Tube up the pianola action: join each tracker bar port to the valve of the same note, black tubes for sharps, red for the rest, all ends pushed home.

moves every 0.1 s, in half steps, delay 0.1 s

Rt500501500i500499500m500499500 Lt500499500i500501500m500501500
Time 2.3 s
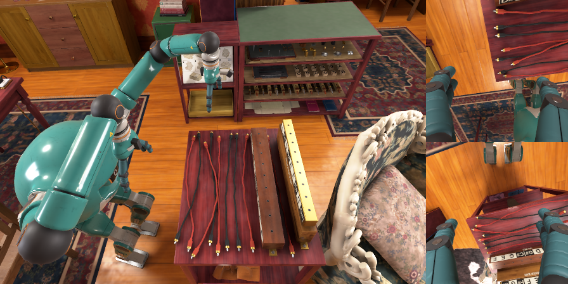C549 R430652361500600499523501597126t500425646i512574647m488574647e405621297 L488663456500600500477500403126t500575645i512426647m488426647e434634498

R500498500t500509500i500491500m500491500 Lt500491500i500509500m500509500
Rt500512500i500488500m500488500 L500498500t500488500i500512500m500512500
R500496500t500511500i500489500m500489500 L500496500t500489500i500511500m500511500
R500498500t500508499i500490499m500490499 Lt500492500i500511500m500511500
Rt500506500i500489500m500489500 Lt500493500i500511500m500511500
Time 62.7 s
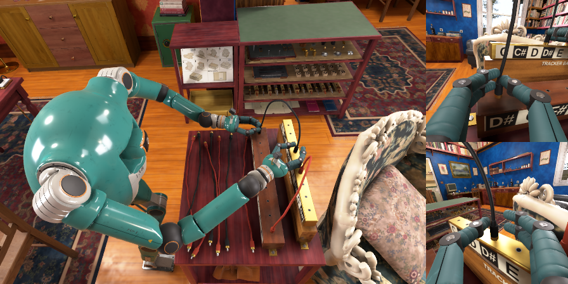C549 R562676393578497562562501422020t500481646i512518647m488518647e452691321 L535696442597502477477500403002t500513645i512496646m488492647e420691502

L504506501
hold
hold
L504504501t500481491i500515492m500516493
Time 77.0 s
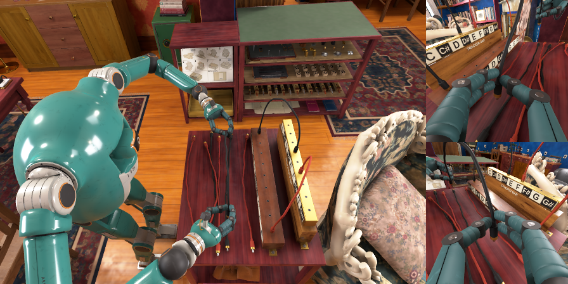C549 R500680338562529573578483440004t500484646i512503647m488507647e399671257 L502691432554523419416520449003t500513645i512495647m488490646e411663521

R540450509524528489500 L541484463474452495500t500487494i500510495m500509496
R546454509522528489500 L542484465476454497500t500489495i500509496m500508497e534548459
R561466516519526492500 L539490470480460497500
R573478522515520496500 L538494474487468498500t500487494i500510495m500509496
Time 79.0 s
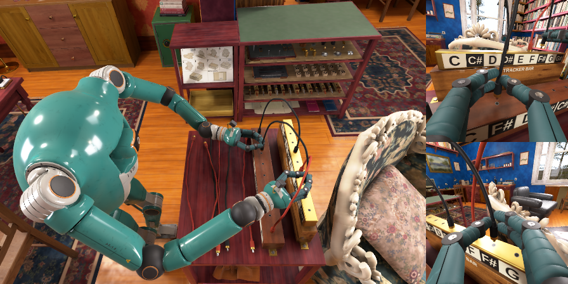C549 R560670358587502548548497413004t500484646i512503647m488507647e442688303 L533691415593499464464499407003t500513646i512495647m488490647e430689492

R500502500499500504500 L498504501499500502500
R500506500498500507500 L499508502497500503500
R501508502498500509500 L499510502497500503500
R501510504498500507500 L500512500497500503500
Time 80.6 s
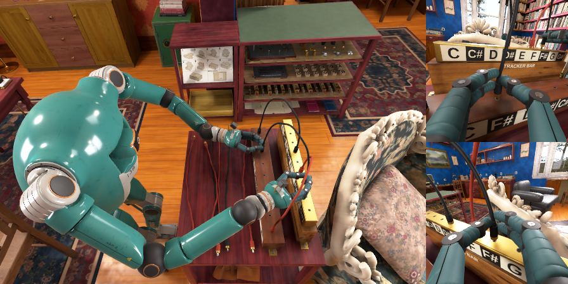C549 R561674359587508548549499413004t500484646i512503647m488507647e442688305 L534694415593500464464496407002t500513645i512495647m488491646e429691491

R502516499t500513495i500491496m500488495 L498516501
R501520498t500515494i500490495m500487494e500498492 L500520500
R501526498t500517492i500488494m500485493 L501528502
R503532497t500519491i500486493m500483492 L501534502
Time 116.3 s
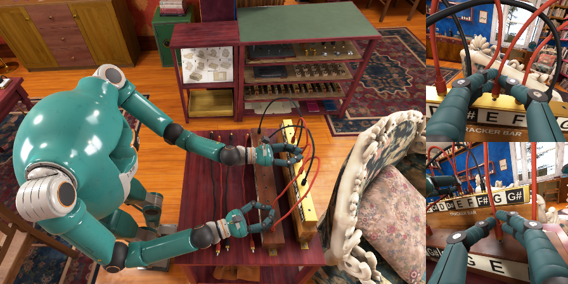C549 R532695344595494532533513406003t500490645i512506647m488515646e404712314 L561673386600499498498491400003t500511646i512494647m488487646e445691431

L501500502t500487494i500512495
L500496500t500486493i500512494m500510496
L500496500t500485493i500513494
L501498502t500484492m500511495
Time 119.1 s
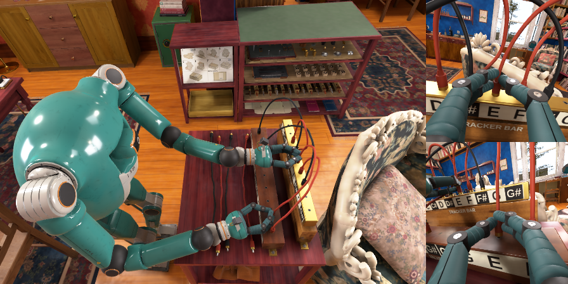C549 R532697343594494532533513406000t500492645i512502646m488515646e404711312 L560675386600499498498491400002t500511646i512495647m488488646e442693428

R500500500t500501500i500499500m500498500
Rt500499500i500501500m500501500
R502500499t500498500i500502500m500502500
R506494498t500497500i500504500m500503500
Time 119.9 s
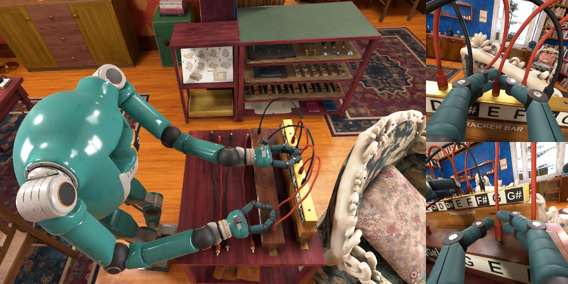C549 R533695344594494533533513407012t500485645i512510646m488517646e405711313 L560676386600499498498491400002t500511646i512495647m488488646e442693428

Rt500498501m500510501
Rm500511501
R505498496497500505500m500512501
R507498496497500511500
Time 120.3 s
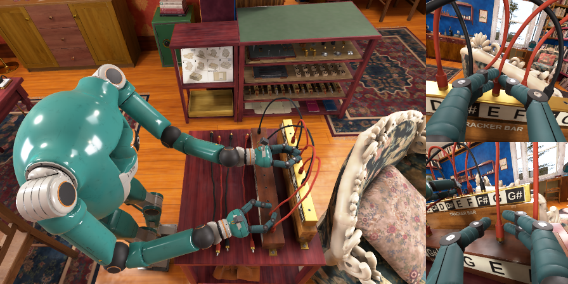C549 R533695344594495533533514407019t500482646i512517646m488518645e405712314 L560676386600499498498491400002t500511646i512495647m488488646e442692428

R509500495497500520500m500512502
R509500495495498524500m500512502
R509500495494498523500m500512502
R508502493496500516500
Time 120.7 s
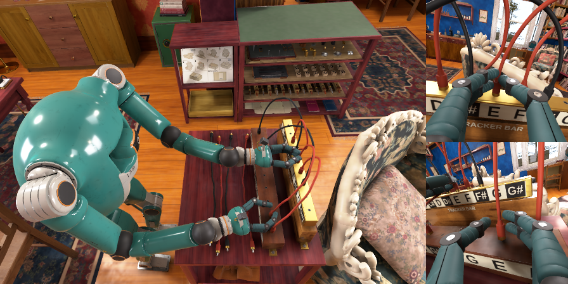C549 R534695345594510533531517406020t500482646i512517647m488522646e407712324 L560676386600499498498491400002t500511646i512495647m488488646e442692428

R508502493m500511502
hold
R506502492498498501500
hold
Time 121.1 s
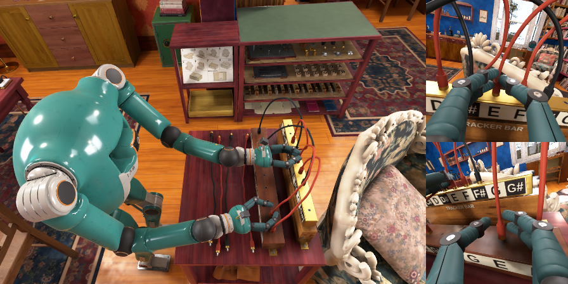C549 R534695345594515532529518406021t500482646i512517646m488523647e409712327 L560676386600499498498491400002t500511646i512495647m488488646e442692428

hold
Rt500505500i500496500m500500501
Rt500506500i500495500m500496500
Rt500506500i500495500m500494500
Rt500506500i500495500m500494500
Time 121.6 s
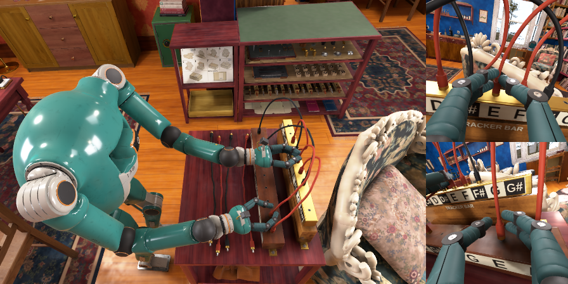C549 R534695344593515532529518406015t500485646i512514647m488520647e409712326 L560676386600499498498491400002t500511646i512495647m488488647e442692428

Rt500506500i500495500m500495500
Rt500501500i500495500m500499500
R502502499t500500499i500494499
Ri500493499
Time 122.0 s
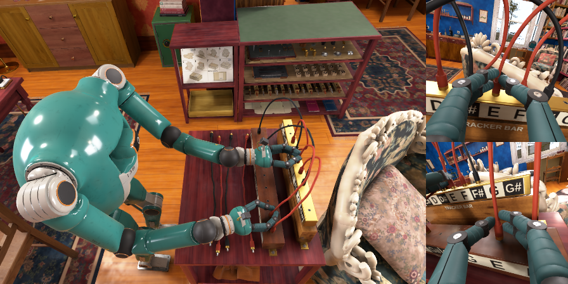C549 R535695344593515532530517406007t500489647i512510647m488516647e409712325 L560676386600499498498491400002t500511646i512495647m488488647e442692428

Ri500493499
hold
Ri500493499
Rt500511496i500493497m500493498
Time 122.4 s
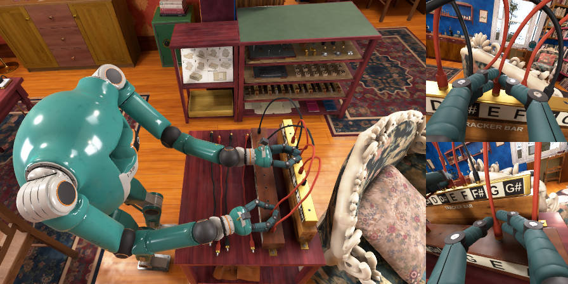C549 R535695344593515533530517406007t500486646i512507647m488515647e409712325 L560676386600499498498491400002t500511646i512495647m488488647e442692428

Rt500519491i500487493m500487495
Rt500525487i500482490m500482493
Rm500483493
hold
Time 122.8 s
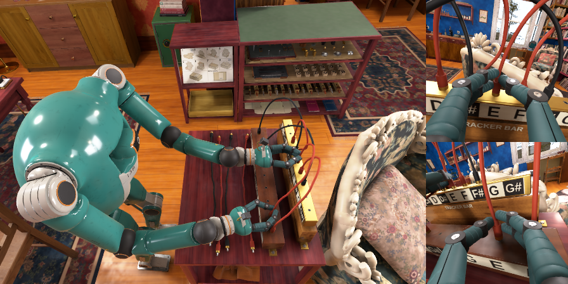C549 R535695344593515533530517406004t500488646i512505647m488513646e409712325 L560676386600499498498491400002t500511646i512495647m488488647e442692428

hold
R500504500499500496500t500521490i500485492m500486494
R498506501500500494500t500515493i500489495m500491496
R494510502500500487500t500512495i500491496m500493497
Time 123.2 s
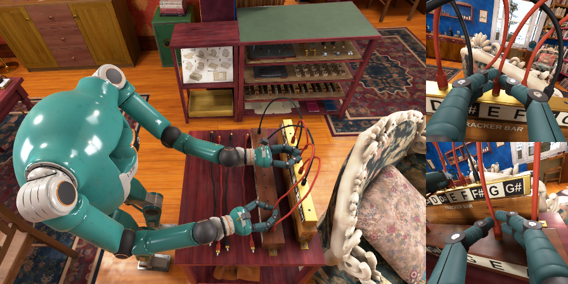C549 R535696344593514533530516406003t500488646i512505647m488512646e409712325 L560676386600499498498491400002t500511646i512495647m488488647e442692428

R494512502499500482500t500514494i500489495m500491497
R494514500499500484500t500516493i500487494m500489496
R494514500499500488500t500519491i500486493m500487495
R498514501498500494500t500521490i500484492m500486494
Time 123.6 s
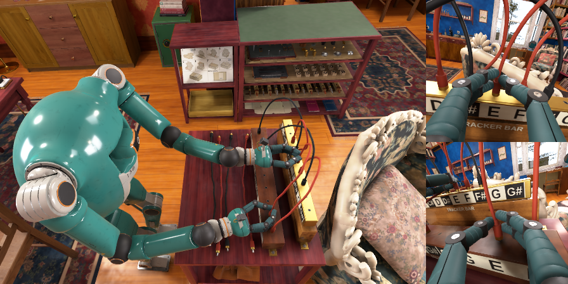C549 R534696344595502533532513406004t500488646i512505647m488513646e406712320 L560676386600499498498491400002t500511646i512495647m488488647e442692428

Rt500523488i500483491m500484493
R500512500i500482491
Rm500484493
hold
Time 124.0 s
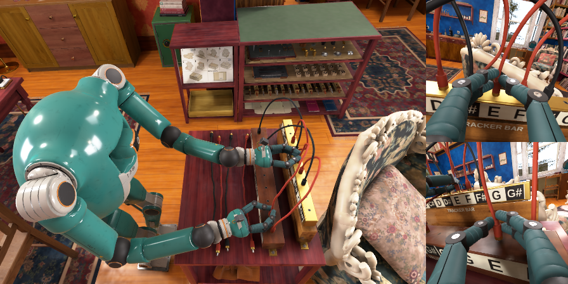C549 R533696344595499532532512406003t500488646i512505647m488513646e405712318 L560676386600499498498491400002t500511646i512495647m488488647e442692428

hold
R499514502
R497516503
R498522501
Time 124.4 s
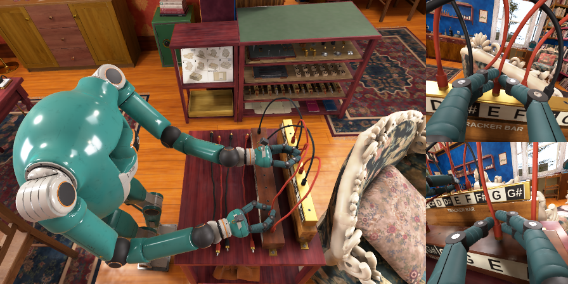C549 R533696344595499532532512406003t500488646i512505647m488513646e405712318 L560676386600499498498491400002t500511646i512495647m488488647e442692428

R500530500
R504534499
R503532497
R498532494
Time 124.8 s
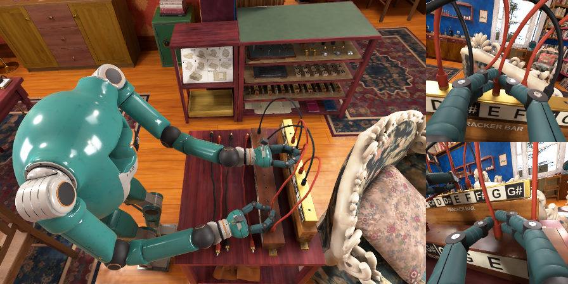C549 R533697344595498532532512406003t500488646i512505647m488513646e405712316 L560676386600499498498491400002t500511646i512495647m488488647e442692428

R496532495
R499532496
R501532498
hold
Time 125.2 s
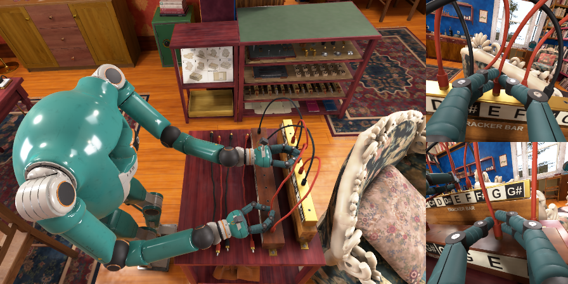C549 R533697344595497532533512406003t500488646i512505647m488513646e404712316 L560676386600499498498491400002t500511646i512495647m488488647e442692428

hold
R501520498
R501508496
R501502496
R503496495
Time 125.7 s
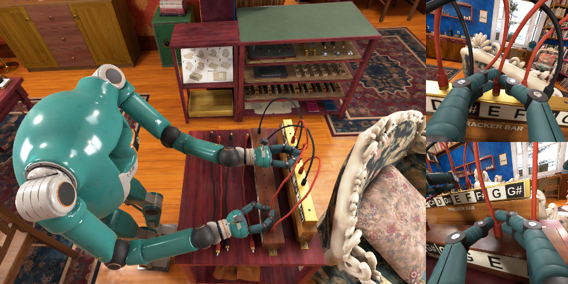C549 R533697344595499533533512406003t500488646i512505647m488513646e404712317 L560676386600499498498491400002t500511646i512495647m488488647e442693428

R501500498
R501506498
hold
hold
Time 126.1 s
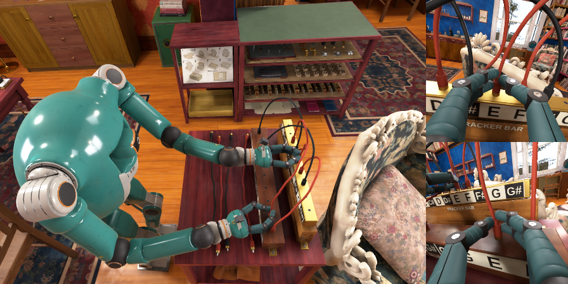C549 R533697344595500533532512406003t500488646i512505647m488512646e405712318 L560676386600499498498491400002t500511646i512495647m488488647e442693428

L502502501i500505498
R499504498t500516491i500490494m500489495 L502500501t500497498i500501499m500501499
R493504496t500503497i500503498m500498499 L494500502t500503499i500493499m500497499
R486504494t500494500i500512500m500505501 L484500503501502502500t500507500i500487500m500494500
R474500489495496504500t500493500i500513500m500506500 L463500500505506503500t500508500i500487500
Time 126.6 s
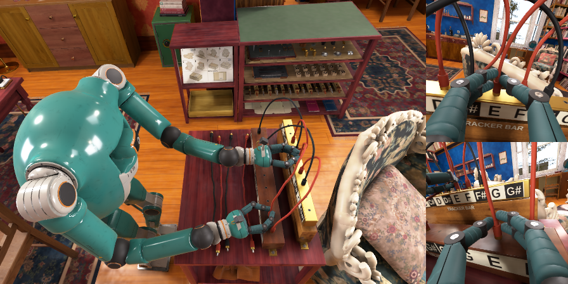C549 R532697343595500533532512406006t500486645i512507646m488513646e404712318 L559675387600500498498491400006t500513645i512492646m488487646e441693428

R464494485490492507500t500494500i500511501m500506500 L442496502510508507500t500506500i500492500m500494501
R460486485482488511500i500505500m500503500 L420492505516514512500t500502500e468534549
R458484485475482514500t500499500m500501500 L403494503522520517500i500499500m500497501e472532569
R458486485470478517500 L393496504526526519500m500499500e476526576
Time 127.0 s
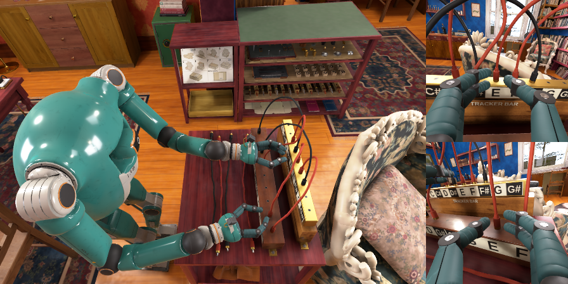C549 R524695340592510539538505408021t500480645i512518646m488519646e400712313 L545674387599507490490500401020t500519645i512483646m488481647e435699435

R460484485468478520500t500501500e509478431 L387496504530528523500m500501500e483516572
R462482484468478520500 L384494502531530522500e491506563
R461482486468476520500 L387494504531530522500e501500554
R463486486468476520500 L394496508532530524500e511492545
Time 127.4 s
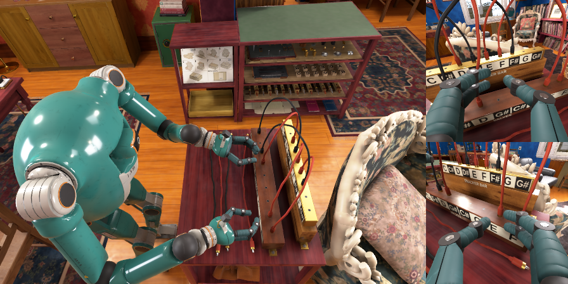C549 R515692337582533548553489416020t500481645i512518646m488519646e401708298 L520673387593526473468518407020t500519645i512482646m488482647e431703450

R465488487468476520500 L404502515532530524500e517486539
R470492490470478517500 L427508529532530524500e525478543
R475500493470478517500 L452518543534530525500e529472550
R481506493470478519500 L479524558535532527500e529464558
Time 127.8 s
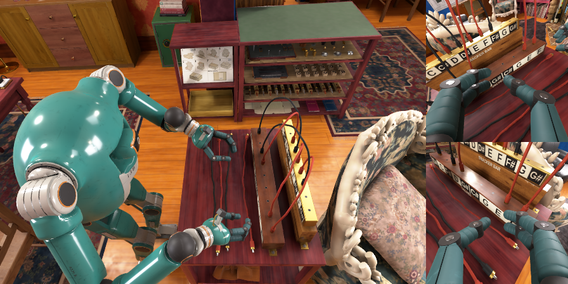C549 R507691334567555550569479430020t500481645i512519646m488519646e407698283 L501675392579549463445531423020t500519645i512482646m488482647e434701459

R485510492472480519500 L497532568536532529500e527458565
R486514494473480516500 L507536573538534529500e525456566
R486514496473480516500 L509536574537534527500
R486514496472480517500 L509536572535534527500e525444566
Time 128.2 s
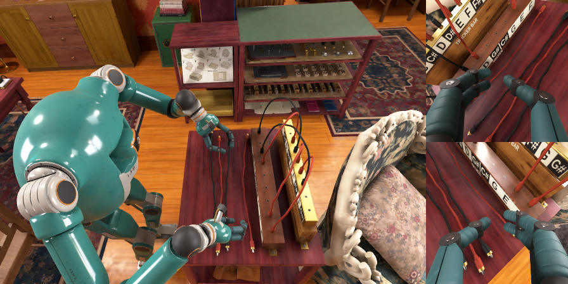C549 R503694332552573545581476447020t500481645i512519646m488519646e414689276 L500683406557574464422536449020t500519645i512482646m488482647e440692473

R488512495472482517500 L508538571536534529500e530420581
R488514495473482516500 L509538572538534529500e528412575
R486514496473480516500 L509538572537534527500e524416560
R486518496472480519500 L507540569535532527500e521428542
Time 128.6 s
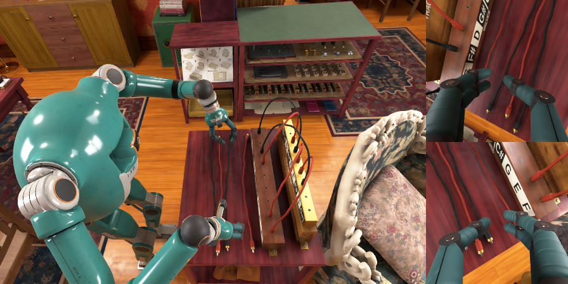C549 R500697331536587534590477464020t500481645i512519646m488519646e422681273 L501691422532592476406528481020t500519645i512482646m488482647e445677489

R488518495470480519500 L509542566533530526500e519436528
R489526497468478518500 L509544560529526521500e514458513
R490534501466476518500e543468512 L511546553523522516500
R492538502468476520500e545464512 L512546540516516512500
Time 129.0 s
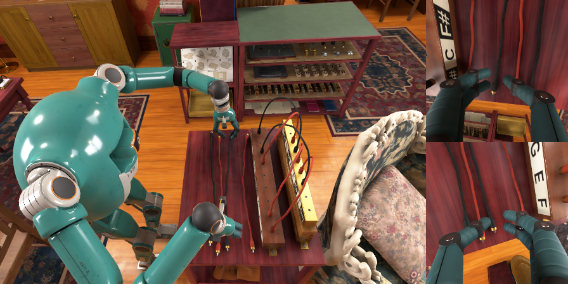C549 R497702329519597517597483484020t500481645i512519646m488519646e431675274 L502701437512599494401512506020t500519645i512482646m488482647e449664495

R496536501472480519500e541464513 L512538528510510507500
R498530501479484512500e531474512 L509530516506506505500
R500518500486490508500e521480508 L507518510504502501500
R498510501493496504500 L502510506
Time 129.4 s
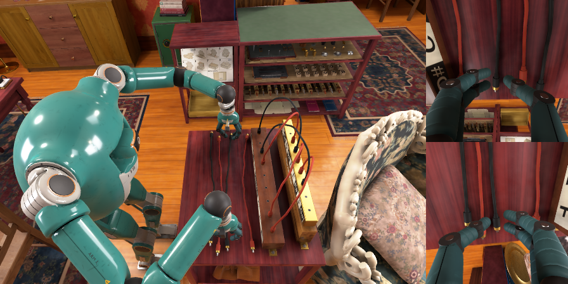C549 R496709329507600500600493500020t500481645i512519646m488519646e440668277 L504709443506600500401506514020t500519645i512482646m488482647e450664495

L501504502500500500500
hold
R500500500
R500502500
R502508499500498500500 L502506499
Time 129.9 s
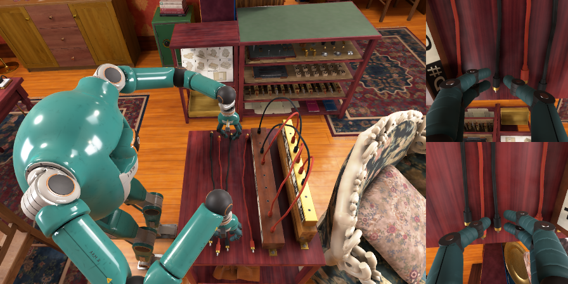C549 R496710329506600498600495501020t500481645i512519646m488519646e441666278 L505710443506600501401506514020t500519645i512482646m488482647e450664495

R502516499500496500500 L505514503
R502526501 L505524503
R504528501500498500500 L503528503
R502522499 L502524501
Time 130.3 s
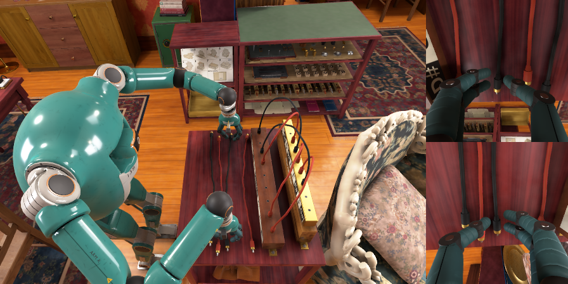C549 R496713329506600498600494503020t500481645i512519646m488519646e441668278 L505712444506600501401506514020t500519645i512482646m488482647e449665494

R500514500 L500514500
L499506498500502500500
R500508500
hold
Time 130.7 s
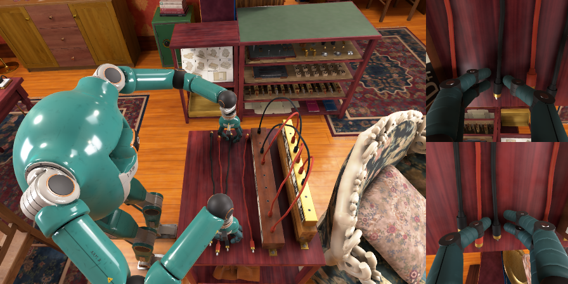C549 R496716329505600498600495503020t500482645i512519646m488519646e440669278 L506715444506600501401506514019t500518645i512482646m488482647e449666494

Rt500498501 Lt500501501
R502506499500498500500t500502501i500497500m500496500 L502504499500502500500t500497500i500504500m500504500
R500504500500486500500t500503501i500496500 L502502499500514500500t500496500m500505500
R501502502499474498500m500496500 L502500499500526500500i500505500m500505500
R502504499499480498500t500504500i500496500m500496500 L502502499499520498500t500496500i500505500m500505500
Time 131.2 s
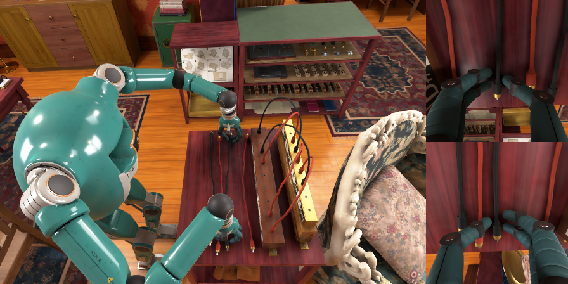C549 R496716329505600499600495508016t500483645i512517646m488516646e440668278 L505715444505600501402505519015t500517645i512485646m488485647e449666494

R502506499t500505500i500496500m500496500 L502504499499508498500t500496500i500505500m500505500
Rt500505500i500496500m500496500 L500504500i500505500m500505500
Rt500505500i500496500m500495500 Lt500501500i500505500m500501499
R502508499t500499500i500496500m500501500 Li500505500m500500499
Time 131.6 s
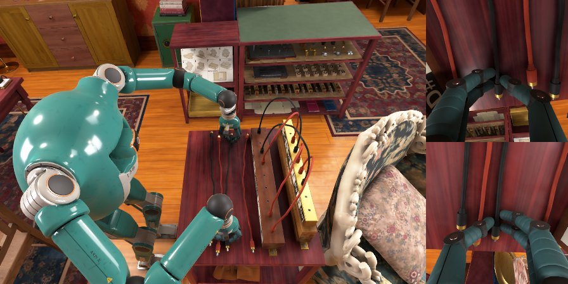C549 R496716329505600499598495516008t500487645i512512646m488512647e440668278 L506715444506600500404506528007t500513645i512490647m488489647e449665494

Rt500499500i500496501m500501500 Li500506500
Ri500495500 Li500506500
Ri500494500 Li500507499
Ri500493499 Li500503499
